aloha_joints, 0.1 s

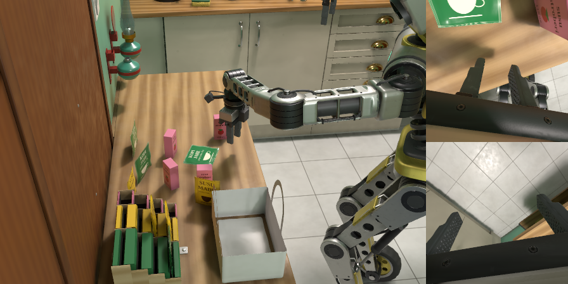R joints 146 66 -127 104 114 -101 33, 380 -349 308, 0 0 -100, 0 100 0, 110. L joints 87 37 -98 80 -91 80 37, 515 206 70, -1 0 -100, -11 -99 0, 36. Torso joints 396. Base. Camera 38 1347 949, 35 -73 -59, -90 -43 0
[1.514, 0.650, -1.718, 1.405, -1.580, 1.391, 0.648, 0.33, 2.551, 1.156, -2.210, 1.819, 1.983, -1.761, 0.581, 1.00, 0.396, 0.000, 0.000, 0.000]

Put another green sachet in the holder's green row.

[1.460, 0.581, -1.707, 1.128, -1.571, 1.352, 0.671, 0.33, 2.551, 1.156, -2.211, 1.819, 1.983, -1.761, 0.580, 1.00, 0.396, 0.000, 0.000, 0.000]
